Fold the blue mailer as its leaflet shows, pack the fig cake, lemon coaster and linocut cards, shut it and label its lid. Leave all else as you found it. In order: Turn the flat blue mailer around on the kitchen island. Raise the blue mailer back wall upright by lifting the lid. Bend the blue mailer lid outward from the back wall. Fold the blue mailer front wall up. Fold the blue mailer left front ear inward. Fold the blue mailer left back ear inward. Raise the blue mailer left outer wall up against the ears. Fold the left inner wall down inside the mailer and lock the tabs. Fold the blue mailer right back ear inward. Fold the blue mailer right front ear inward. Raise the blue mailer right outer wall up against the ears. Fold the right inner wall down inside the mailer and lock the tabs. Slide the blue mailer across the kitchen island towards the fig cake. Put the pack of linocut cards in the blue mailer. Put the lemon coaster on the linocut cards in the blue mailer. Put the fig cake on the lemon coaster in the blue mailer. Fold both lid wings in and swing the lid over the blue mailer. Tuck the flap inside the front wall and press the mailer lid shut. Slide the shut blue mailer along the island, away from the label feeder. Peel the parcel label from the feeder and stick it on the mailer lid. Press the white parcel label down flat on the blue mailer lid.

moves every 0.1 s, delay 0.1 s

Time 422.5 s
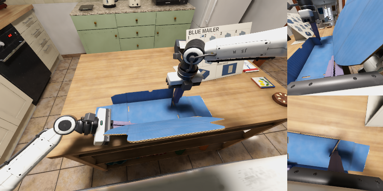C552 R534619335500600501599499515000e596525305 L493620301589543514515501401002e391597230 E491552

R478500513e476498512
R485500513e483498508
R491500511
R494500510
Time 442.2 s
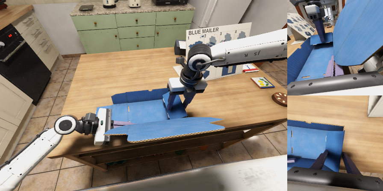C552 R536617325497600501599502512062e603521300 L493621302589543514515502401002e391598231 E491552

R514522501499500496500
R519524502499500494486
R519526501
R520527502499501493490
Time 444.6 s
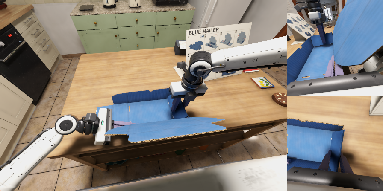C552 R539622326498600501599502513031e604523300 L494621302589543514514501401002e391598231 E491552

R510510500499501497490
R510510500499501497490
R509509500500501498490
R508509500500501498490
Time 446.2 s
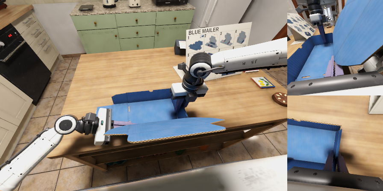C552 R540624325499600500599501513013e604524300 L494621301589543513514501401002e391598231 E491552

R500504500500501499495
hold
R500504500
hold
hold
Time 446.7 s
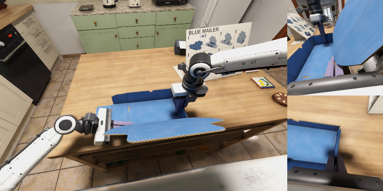C552 R541624325500600500599500512008e603524300 L493621301589543513514501401002e391597231 E491552

R500504500500501500540
R500504500500501500540
R500504500500501500540
R500504500500501500540
R500501501500500500540
R500500501500500500540
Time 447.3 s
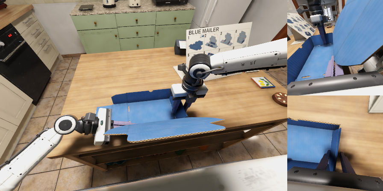C552 R541625325500600500599500512048e603524300 L493621301589543514515501401002e391597230 E491552

R500500501500500500540
R500501501500500500529
hold
hold
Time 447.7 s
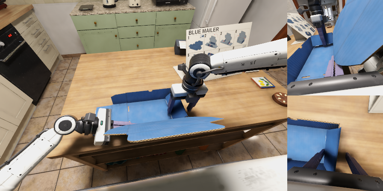C552 R541625325500600500599500512088e603524300 L493621301589543514515501401002e391597230 E491552

R500500502500497499512
R502502509501483498500
R503503514501472496512
R504500511502474494500
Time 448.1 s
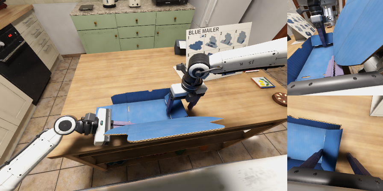C552 R541626328502600501596498529110e601525301 L493621302589543514515501401002e391597230 E491552

R504496506504480494500
R505493503504483493500
R505492502504482492500e500502501
R505487502507476491500e501499499
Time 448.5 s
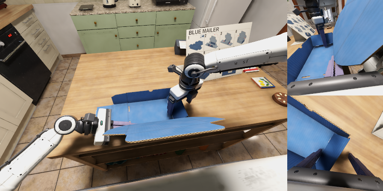C552 R543624331511599508582487556113e599524303 L494620301590541513514501401002e391598230 E491552

R505481500510471490500
R501476497511471490500
R498476495511475491500
R498478495507480494500
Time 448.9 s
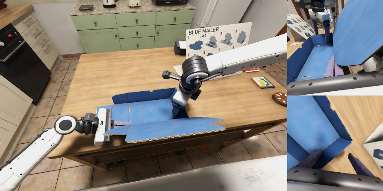C552 R543615330516594529550467580113e599519301 L494620301590541513514501401002e391598230 E491552

R498482497503483496500
R496489500501481498500
R493496501500477499500
R494501499500476499500e517510490
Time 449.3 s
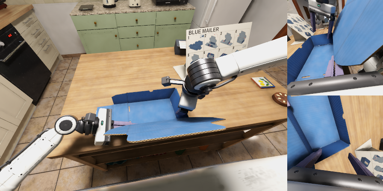C552 R540609330510592538524460589112e603517298 L494621301589543513514501401002e391598231 E491552

R496503498500478499500e516512490
R500507498500485499500e513511492
R504512499500491499500e508512495
R506514500499494498500e507513497
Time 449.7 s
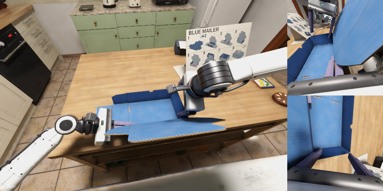C552 R538610329498592540500460592112e609522294 L494621301589543513514501401003e391598231 E491552

R508515501500496497500e505513499
R508518501500498497500
R508520501
R508522499
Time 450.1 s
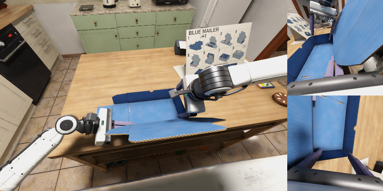C552 R538614330496592539496461592111e610526295 L494621302589543513514501401003e392598231 E491552

R508523499
R508525498499501498500
R507525498
R507525497497503498500
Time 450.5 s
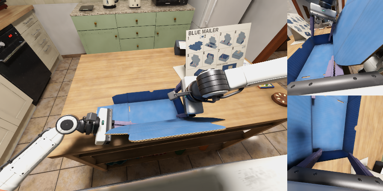C552 R538615331497591542495458591110e610527296 L494621302589543514514502401002e392598232 E491552

R506525497497504499500
R505525497496507500500
R503524497495511500500
R502524497494513500500
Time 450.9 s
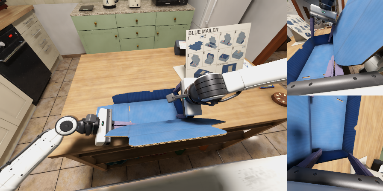C552 R537616331499589545498455589111e607528299 L494621302589543515514504401003e391598231 E491552

R502523497493512500500
hold
hold
hold
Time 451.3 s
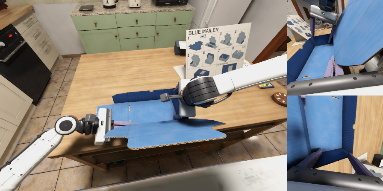C552 R536616331504588547506453588112e603528301 L494621302589543515514504401003e391598231 E491552

R509511496491498501500
R511502496491491501500
R512499496492490500500
R510499497495492499500e513494487
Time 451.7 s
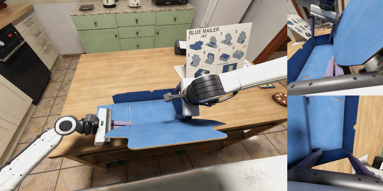C552 R538615330499590543498457590112e610527295 L494620301590543513514503401003e391598231 E491552

R507505498497495499500
R506513498
R506516498
R506520498
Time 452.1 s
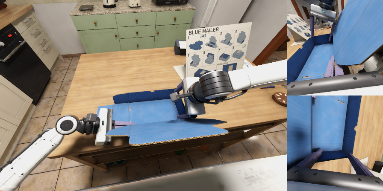C552 R538615330496591542495458591112e611527294 L495621302590543513514502401003e392598231 E491552

R506522498497499497500
R505522498496500498500
R505522498496501498500
R505522498495503499500
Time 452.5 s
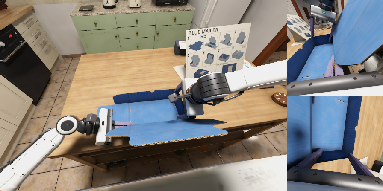C552 R538616331497590544495456590112e610528296 L495621302590542514514503401003e392598231 E491552

R503522497494506499500
R501522497494511500500
R500521497493513500500
R500521496492511500500
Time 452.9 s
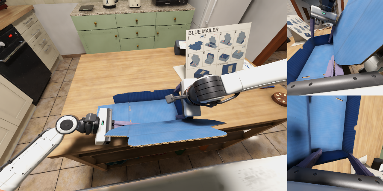C552 R537616331501589546502454589111e605528300 L494621302590542513513503401003e392598232 E491552

R501521496492508501500
hold
hold
hold
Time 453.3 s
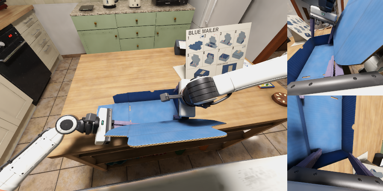C552 R536616331504588546508453588112e603528301 L494621302590542513513503401003e392598232 E491552

R503509495491504501500
R502498495491506501500e500491499
R500491496493506501500
R497487498496505501500
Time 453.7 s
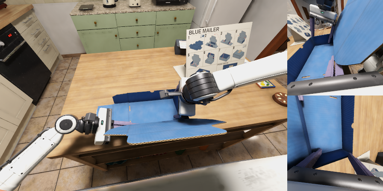C552 R537614329506591541512458590112e603526300 L494620301590542513514501401003e391598230 E491552

R496491498
hold
hold
hold
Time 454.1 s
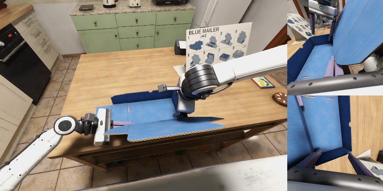C552 R536612329506592539515460591112e602524301 L493621301590542514515501401002e391598230 E491552

hold
R503502504498514501478
R506502508496527502500
R507502510496532502500
R507503508496532502460e488500508
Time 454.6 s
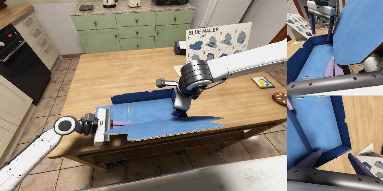C552 R537612331514593533539464585092e598526304 L493621302590542514515501401002e391598230 E491552

R505504503496528505460
R503505498496525510500
R502506495496525512500
R502507494495525511500
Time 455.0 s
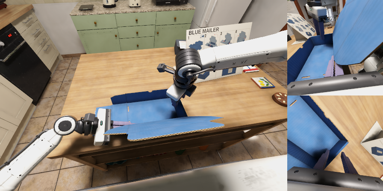C552 R539614332515597519575476562050e600528303 L493621302589542514515501401002e391598230 E491552

R501506495494524510500
R501506495494524509500
R502506495493525509500
R502508495493523508490e509504493
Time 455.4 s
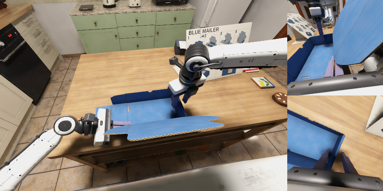C552 R540617329505600506595493530050e605532299 L493621302590542514516501401002e391598230 E491552

R501516498496514504500
R500523499499505501460
R500517500500501500460
R500506500500499500477
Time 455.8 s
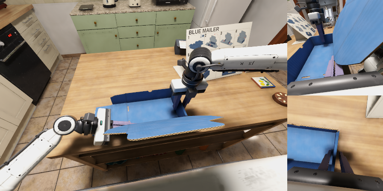C552 R540624328500600500599500513013e606534299 L493620302589542514516501401002e391597230 E491552

hold
hold
hold
L499502500499500501522
hold
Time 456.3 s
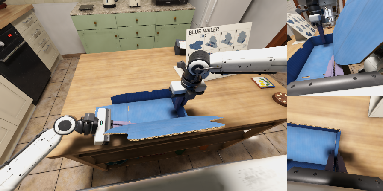C552 R540624328500600500599500514009e606534299 L493620302590542514515501401002e391598230 E491552

hold
hold
hold
hold
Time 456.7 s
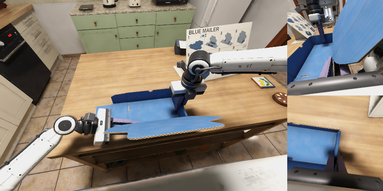C552 R540624328500600500599500514009e606534299 L493621302589543514515500401024e391597230 E491552

L491499499
L474498497
L462497496
L459496496500501499500
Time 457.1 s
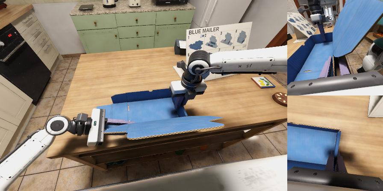C552 R540624328500600500599500514009e606534299 L483620300589543514516500401024e385593226 E491552

L461496499500501500500
L462497504499500503500
L472498512499501505500
L488499521499503506500
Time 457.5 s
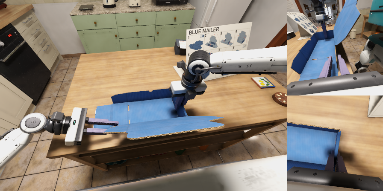C552 R540624328500600500599500514009e606534299 L467618302588546513514500401025e379587224 E491552

L502500526499505506500
L510500527500507507500
R500502500 L517500525500510507500
L524500522500512507500
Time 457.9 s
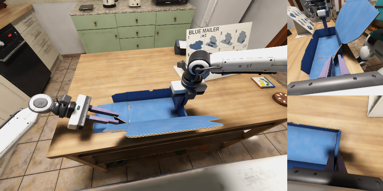C552 R541624328500600500599500513009e606534299 L471618313584555502503500400025e385589243 E491552

L529500517500513507500
L533501510501513506500
L533501502501512505500
L530501496501511504500
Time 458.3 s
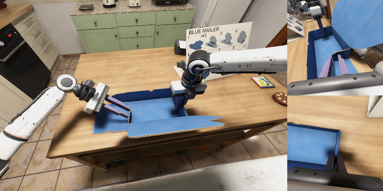C552 R541624328500600500599500513009e606534299 L484618318577562486482500402025e397588261 E491552

L526500490501509503500
L522500486501506502500
R499502499500500500500 L517500486500503500500
L510501488
